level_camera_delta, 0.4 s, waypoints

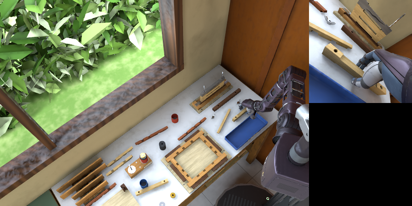R 395 1558 881, -3 100 4, -61 -6 79, 31, tips 12 17 105, 20 60 105, 6 61 106, -9 35 49, -19 34 45. Base. Camera 2397, -9 85 53, 99 10 0

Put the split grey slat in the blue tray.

R497463502500500500502t500500500i500502500m500501500r500499505l501499504 B500500500
